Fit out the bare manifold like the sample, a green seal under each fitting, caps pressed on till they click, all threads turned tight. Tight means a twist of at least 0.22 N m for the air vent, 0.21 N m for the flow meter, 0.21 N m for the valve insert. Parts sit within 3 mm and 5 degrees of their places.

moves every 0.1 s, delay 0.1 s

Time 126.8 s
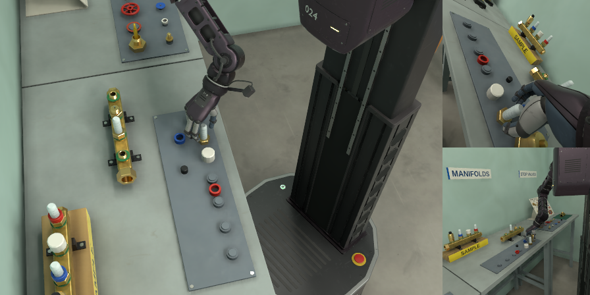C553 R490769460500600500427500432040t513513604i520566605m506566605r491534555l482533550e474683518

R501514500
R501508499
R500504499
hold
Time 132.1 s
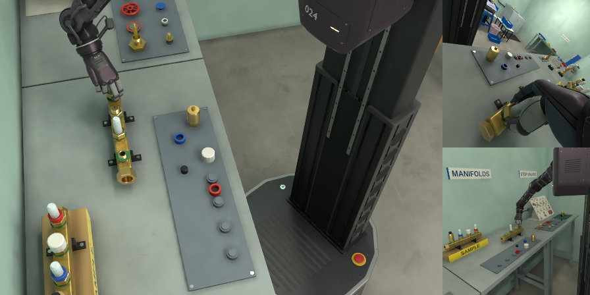C553 R432757484500600500559500419024t513521604i520557605m505557605r492536547l482535543e464670509

R501502500500523501500
R501502499500547501500
R501501500500557500500
R500501500500558500500
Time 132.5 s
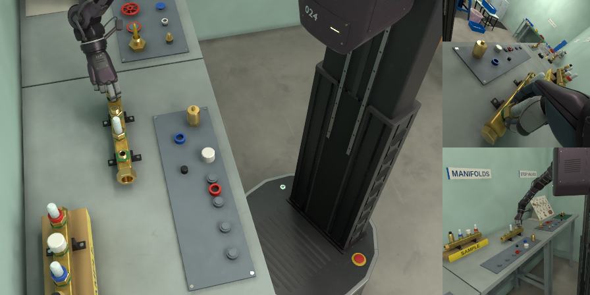C553 R432757484499600500520500402024t512520604i520557605m505557605r492536547l482535543e467664522

R500501499500559500500
R501501499500558500500
R501501500500559499500
R501500500500559499500
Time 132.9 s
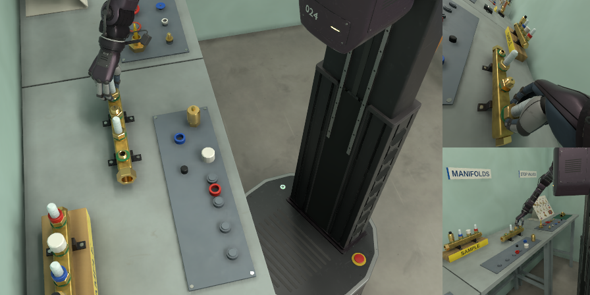C553 R431757484499600500450500413024t512520604i520556605m505557605r492536547l482535543e471660531

R501500500500558500500
R501500500500558501500
R501500500500559500500
R501500500500559500500
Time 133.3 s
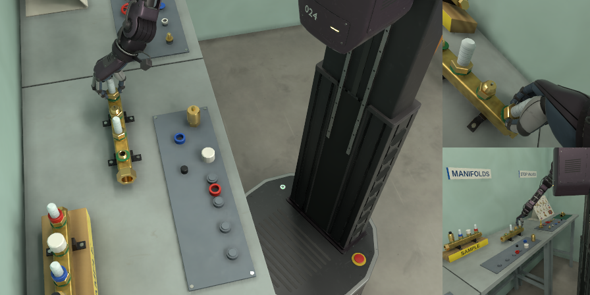C553 R431757484500600500401500490024t512520604i520557605m505557605r492536547l482535543e474667531

R501500500501558500500
R502500500501556500500
R503501499501547500500e487508468
R503501499500537499500e480491467
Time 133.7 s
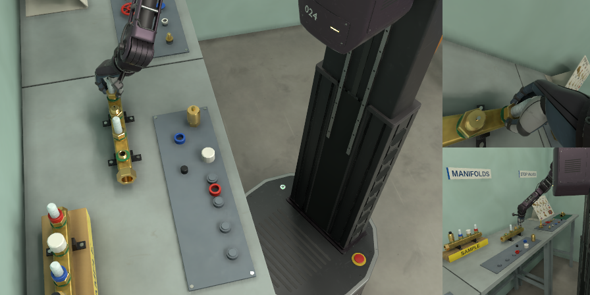C553 R431757484500600500424500565024t512521604i520557605m505557605r492536547l482535543e470675519

R502500499500532500500e479483467
R502500499501534500500e483485466
R502500500501543499500e485488462
R502500500500552499500e488492460
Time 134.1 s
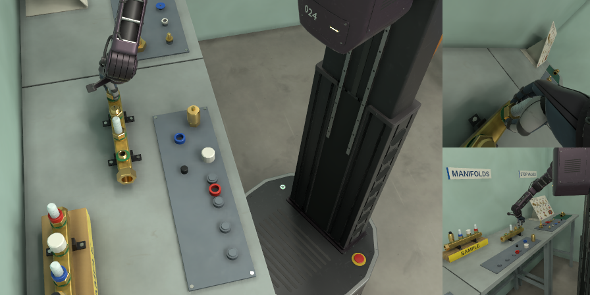C553 R431757484500600500459500591024t512521604i520557605m505558605r492536547l482535543e464670509

R501500499500557500500e493497462
R501500499500552500500e497501468
R501499499500530500500
R501499499500510500500
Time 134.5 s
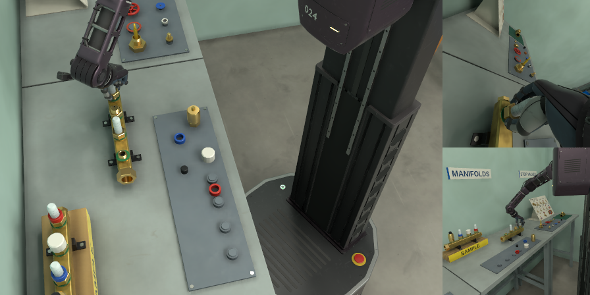C553 R431757485500600500538500592024t512521604i520557605m505558605r492536547l482535543e461668493

hold
hold
R501500499500499500500t502511498i500494499m499494499
R501500499500498500500t500503500i500499500m500498500e499498497
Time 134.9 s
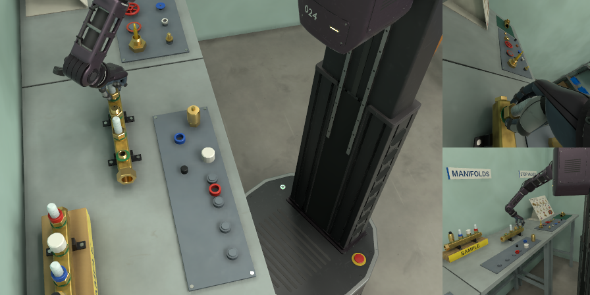C553 R431757484500600500541500591024t512521604i520557605m505558605r492536547l482535543e461668492

R501500499500495500500t500498500i500501500m500501500e499495498
R501500499499490500500t500497500i500503500m500503500e498493500
R500500500500473500500t500495500i500505500m500506500r500500501l500500501
R500499500500455500500i500505500m500506500r500500503l500499503
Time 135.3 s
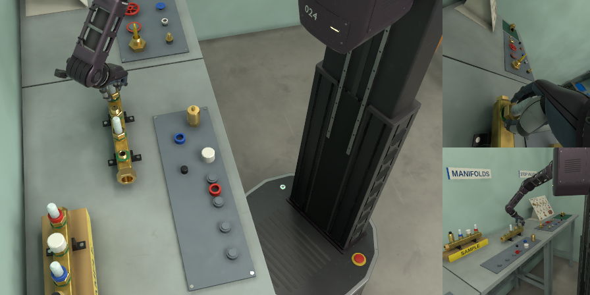C553 R431757484501600500522500598031t512518604i520561605m505561606r492536547l481535543e460665493

R502499500500446500500m500503500r500499503l500499502
R503499500500444500500i500501500r500498505l501498504e502491531
R502499499499443500500r500499503l500499502e507499541
R501499499499443501500t501499500r500500503e511502545
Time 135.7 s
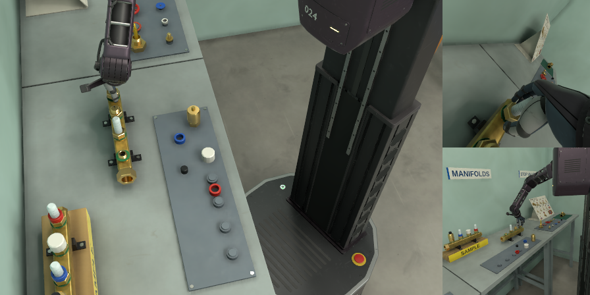C553 R431757484501600500445501583037t512515604i520564605m505565606r492534552l482533547e460661504

R501499500499444501500r500500503l500500501e514500546
R501499500500444501500r500500502e516499544
R500498500500443501500r500500502l501500501
R500499500500444501500l500500501
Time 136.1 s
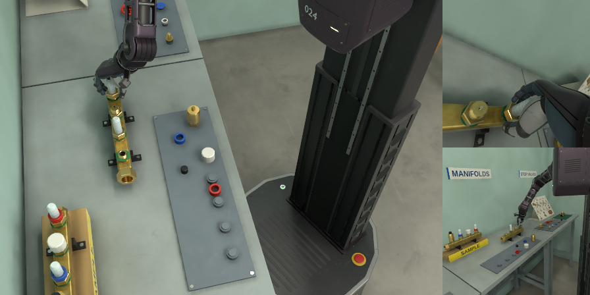C553 R431757484500600500401500517037t513514604i520564605m505565606r492534555l482533548e466661521

R501499500500443500500l500500501
R500499501499444500500l500500501
R500499501499447500500l501500502
R500500501500451501500l501500501
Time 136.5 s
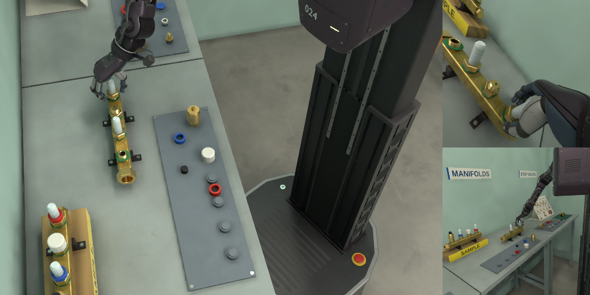C553 R432757484500600500415500448037t513514604i520564605m505565606r492534555l482533549e470658529

R500500501500451500500
R500499503501449500500
R500498503501447500500e498518489
R501499500500445500500
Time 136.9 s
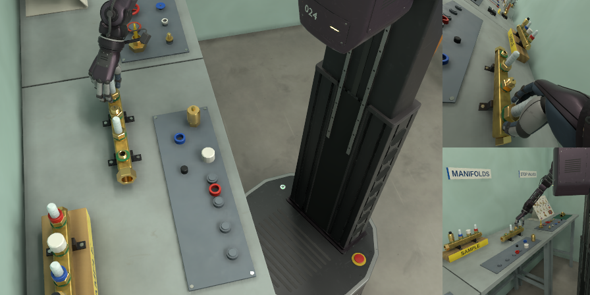C553 R432757485500600501472501404037t513514604i520564605m505565606r492534555l482533550e473663532

R500499497499445500500
R501499498500444499500
R501498499500455499500
R501498499500477499500
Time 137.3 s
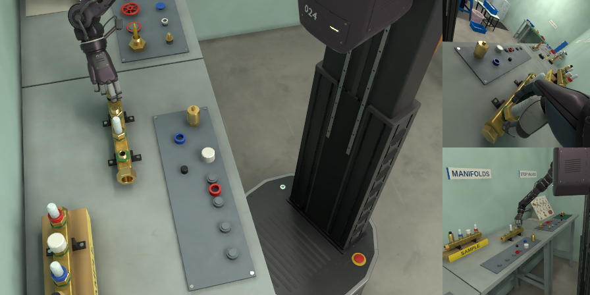C553 R432757485499600500549500413037t513514604i520564605m505565606r492534555l482533550e469671519

hold
hold
hold
hold
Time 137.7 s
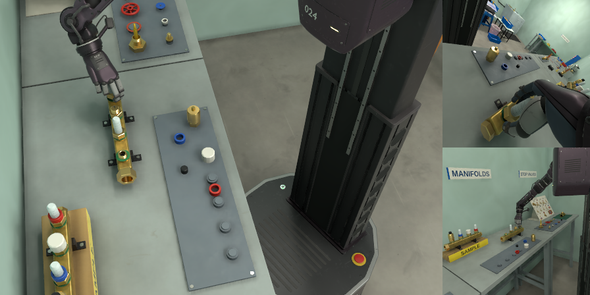C553 R432757485500600500559500419037t513514604i520564605m505565606r492534555l482533550e467673513

R501499499500501500500t500505500i500495500m500494500
R502499499500502501500
R502500500500503501500i500494500m500494500
Rt500504500i500494500m500494500
R501499500500502500500i500494500m500499500
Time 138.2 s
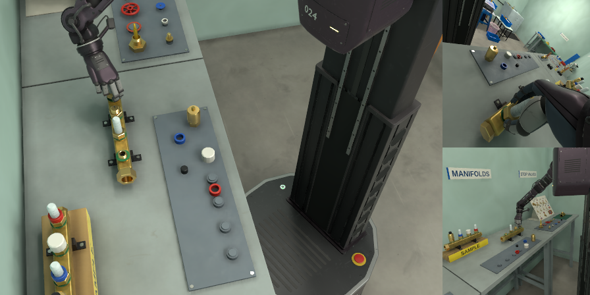C553 R432757484499600500557500418028t513518604i520559606m505559606r492534555l482533550e467673514

R501499500500503500500t499500500i500498500m500498499
R501499500500503500500t500507499i499496499m500495498r500500499
R501500500500506500500t501514497i499493498m500491497r500500497l500500498
R500500499500524500500t502518495i498491497m499490496e504490519
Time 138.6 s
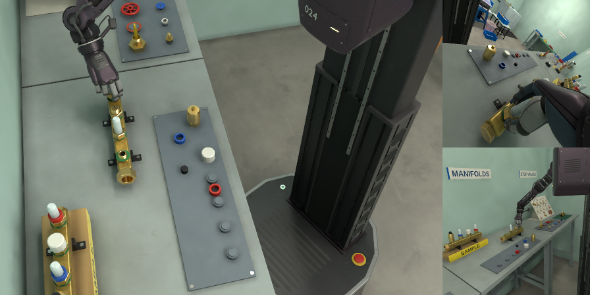C553 R432757484500600500554500416026t512519604i520557606m505559606r492534555l482533550e468672515

R501499499500545500500m499490496l500500498
R501499500500556500500t502518495i499490497m499489496r500500498l500500498
R501499500500557500500m500489497r500500498
R501499499500553500500r500500498l500500498
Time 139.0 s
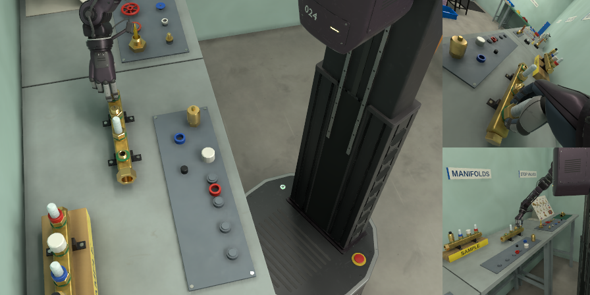C553 R432757484500600500493500400024t513521604i520557605m505558605r492534552l482533547e472664530

R501499499500549500500
R501499498499548500500r500500498l500501498
R500499498499553500500e494490495
R500499499500556500500
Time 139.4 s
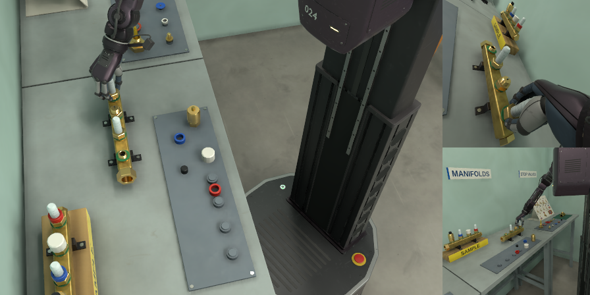C553 R432757484500600500436500423024t512520604i521556605m506558606r492534550l482534545e472659532

R502499500501557499500t503519495r500501498l500501498
R502499500501557500500e490508480
R502500499501558500500
R502499499501558500500
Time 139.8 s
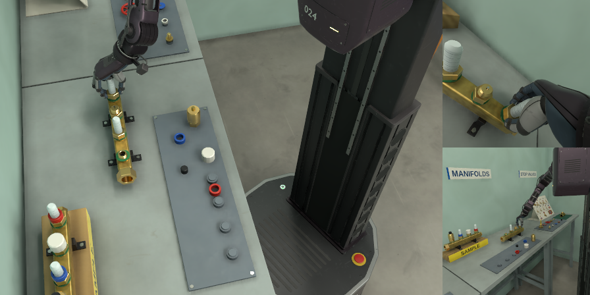C553 R431757484500600500400500495024t513520604i521556605m506557606r492535548l482535543e469661527

R501499499500557500500r499501499e488512466
R501500499500559500500
R501500499501558500500e491510464
R502500499500557499500e489503460
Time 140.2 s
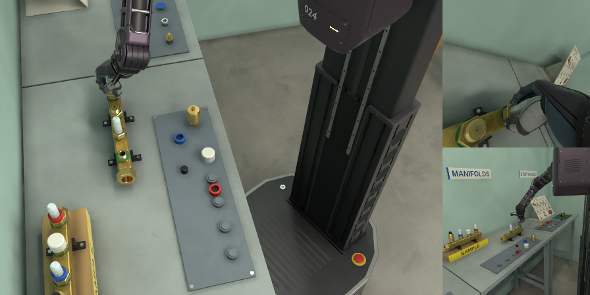C553 R431757485500600500430500571024t513520605i521556605m506557606r491536547l482535543e464666513

R502500499500558499500e489496458
R501499499500558500500e492496460
R501499499501557500500e497502464
R501499499500546500500e499505473
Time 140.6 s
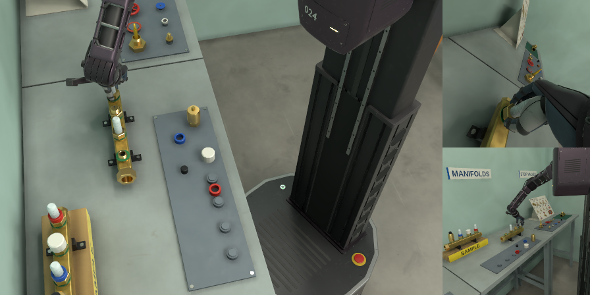C553 R431757485501600500506500600024t513520605i521556605m506557606r491536547l482535543e460666497

R501499498500525500500
hold
hold
R501499499499498500500t503515496i498492498m499491497
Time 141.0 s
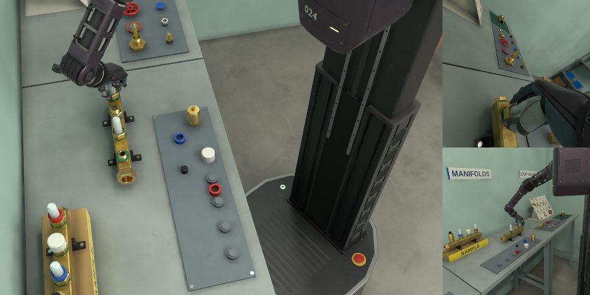C553 R431757485500600500548500588024t512520604i521556605m506557606r491536547l482535542e460667490

R501499499499497500500t501506499i499497499m500497499
R501499499499495500500t500499500i500501500m500501500
R501500499500490500500t500497500i501503500m500503500
R501500499500472500500t500495500i501504500m500504500
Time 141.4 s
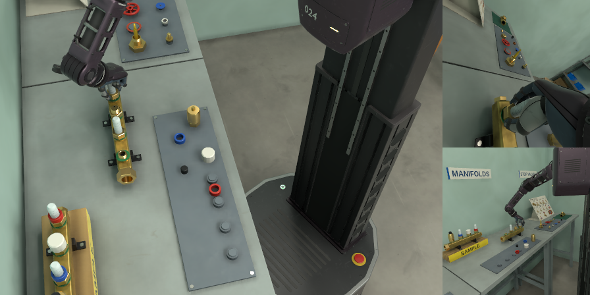C553 R431757485500600500545500589026t513519605i520558606m506558606r491536547l482535542e460667491

R501499499500454500500t500493500i500507500m500507499r500498502l500499501
R502499500500444500500t500496500m500505499r500498505l500498505
R502500500500442500500t500499500i499503500r500499504l500499503e501492528
R502500499499443500500i499500500m499500500r500501504l501498503e506500539
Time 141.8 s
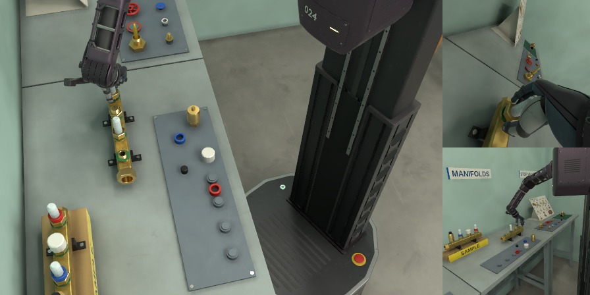C553 R431757484501600500489500599039t513513605i521564606m506565605r491534549l481534544e459661495

R501499499499442500500m500499500r500500504l501499504e511503547
R501499499499443501500e514503547
R501499500500442501500
R501499500500443501500r500500501e516494541
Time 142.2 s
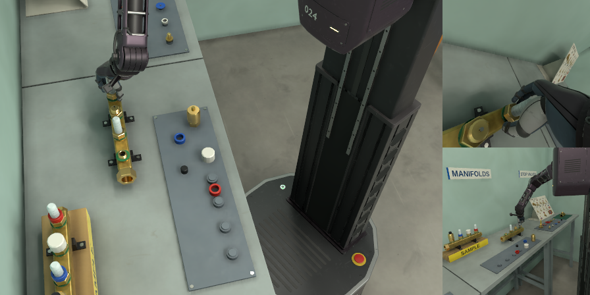C553 R431757484501600500419501558038t513514605i520565606m505565605r491534554l482532549e463662512

R501499500499443501500
R500499501499442501500
R500499501500443501500
R500500501500448500500
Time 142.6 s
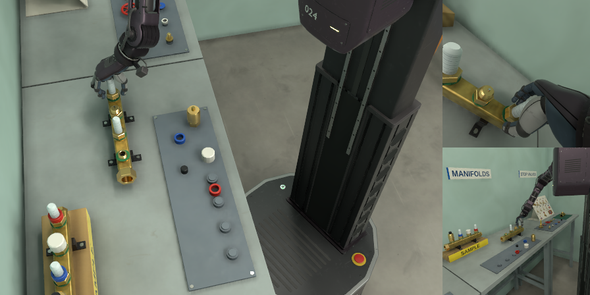C553 R432757484500600500405500468038t513514605i520565606m506564605r491534555l482532550e470658529

R500500501500455500500
R500500501500457500500
R501499502501458500500
R501499503501458500500
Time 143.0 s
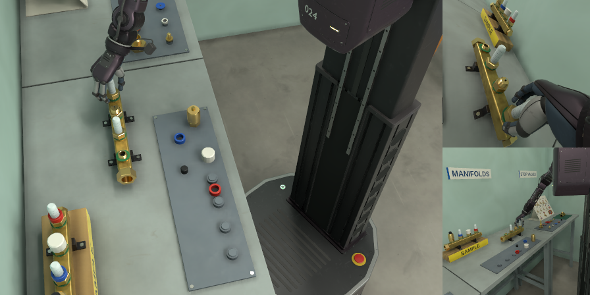C553 R432757483500600500440500420038t513514605i520565606m506564605r491534555l482532550e472660532

R501499500500454500500
R500499498499449500500
R500499498499444500500
R501499499500443499500
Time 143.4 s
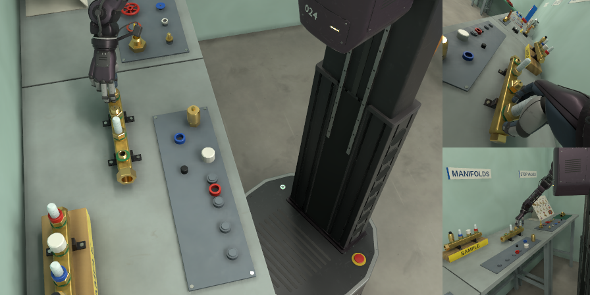C553 R432757485499600500503501400038t513514605i520565606m506564605r491534555l482532550e472667528

R502498499501457499500
R501498498500479499500
R501498499500495500500
hold
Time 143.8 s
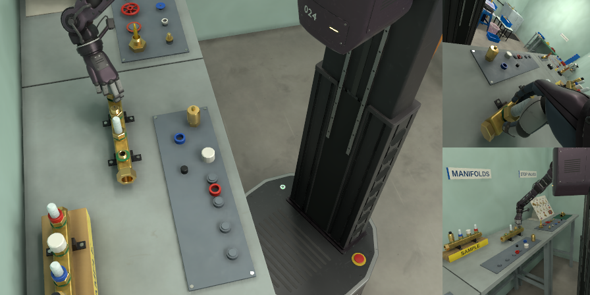C553 R431757484500600499559499419038t513514605i520565606m506564605r491534555l482532550e467674513

hold
Rt500501500i500498500m500499500
Rt500505500i500494500m500495500
R501500499500502500500
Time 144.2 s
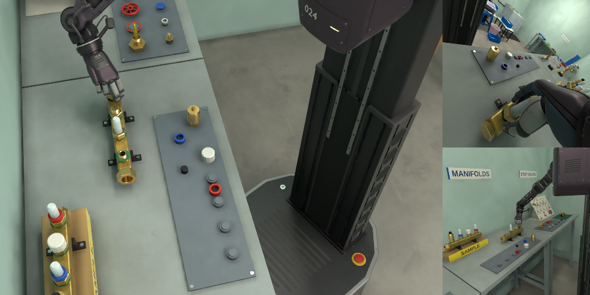C553 R432757485500600500558500419037t513514605i520563606m506564605r491534555l482532550e467674513

Rt500505500i500494500m500495500
R502500500500503500500t500504500i500494500m500495500
Rt500504500i500499500m500495500
R501499500501502500500t500503499i500497499m500498499
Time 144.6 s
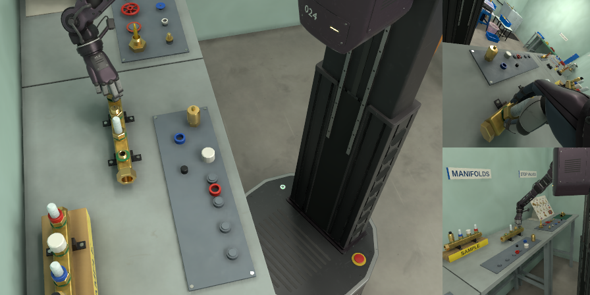C553 R432757484500600499556500417027t513519605i520558606m506559606r491534555l482532550e468674514

R501499500501502500500t501510498i499494498m499496498r500500499l500501499
R501499500500506500500t502516495i499490497m499492496r500500497l501500498
R501500500500525501500t502518495m499491497l501500498e505489523
R501499499500545501500l501500498
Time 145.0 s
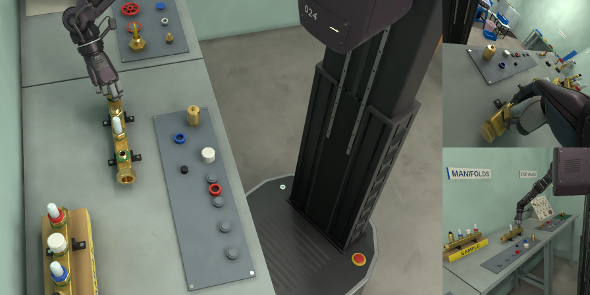C553 R432757484500600500552500414025t512520604i520557605m505558605r491534554l482533549e468673515

R501499500500556500500r500500498l501500498
R501499499499557500500r500500498l500500498
R501499499499550500500r500500498l500500498
R501499499500542500500
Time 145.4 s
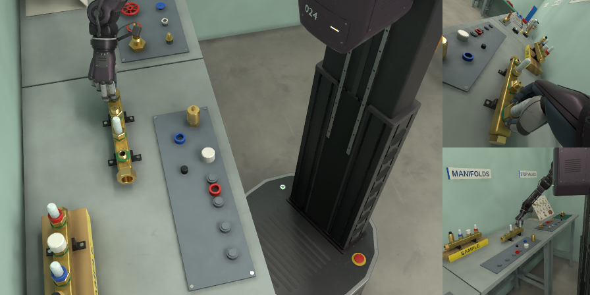C553 R432757484500600500475500403024t512521604i520557605m505558605r492534551l482533546e473664532

R501499498500539500500r500500498l500501498
R500498497499544501500e491485493
R500499498499552500500
R501499499501555499500t503518495r500501499l500501499
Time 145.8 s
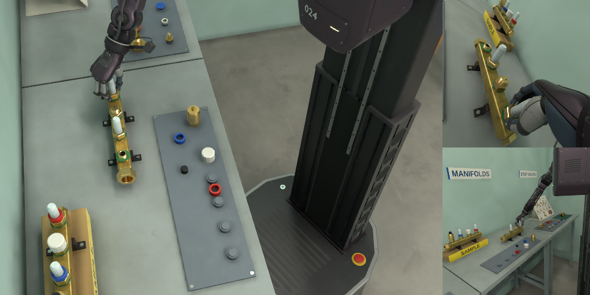C553 R431757484500600499429499430024t512520604i520556605m505557605r492534549l482534544e471659531

R501499499501557499500
R501499500501558500500e489510477
R501499499501558500500
R501499499501557500500m500492497r500501499l500501499
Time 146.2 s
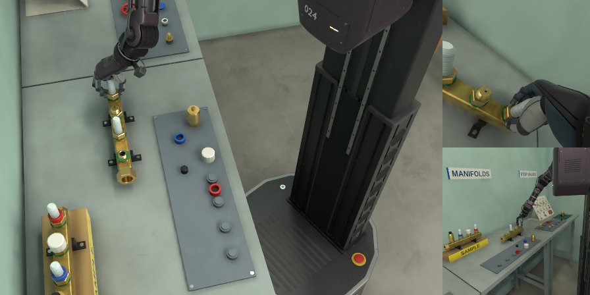C553 R431757484500600500400500504024t512520604i520557605m505558605r492535548l482534543e468661524

R501500499501558500500e490513466
R501499499500558500500
R501499499500558500500e491507464
R502500499500557499500e490501460
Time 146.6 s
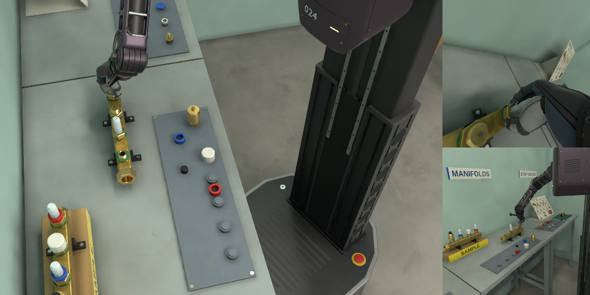C553 R431757484500600500437500577024t513520604i520557605m505558605r492535547l481535542e464666511

R502500500501557499500e491497458
R501499500501558500500e494499461
R501499500500556500500e498505468
R501499499499538500500
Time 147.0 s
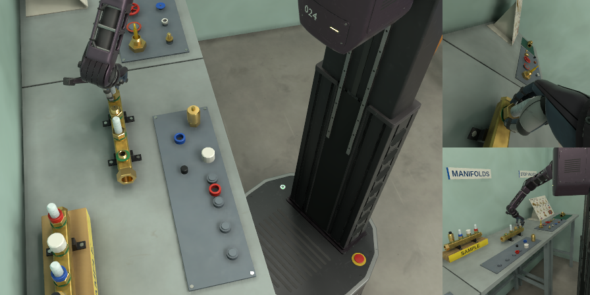C553 R431757485500600500515500599024t513520604i520556605m505557605r492535547l481535542e460666495

R501499499499516500500
R502499499500503500500
hold
hold
